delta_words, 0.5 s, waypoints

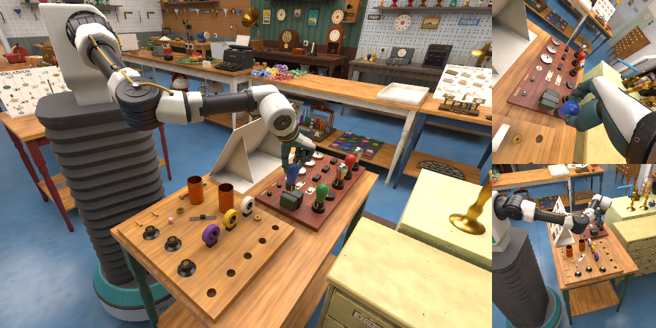R 147 399 652, 0 100 0, 76 0 65, 29, tips 16 23 124, 24 66 125, 6 69 125, -10 43 56, -22 42 51. Base. Camera 597, 1 51 86, 100 -1 0

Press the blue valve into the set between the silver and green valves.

R near 1 tipaway 0 close 15t501515496i499494498m500493498r500500500l500500500 B609540499
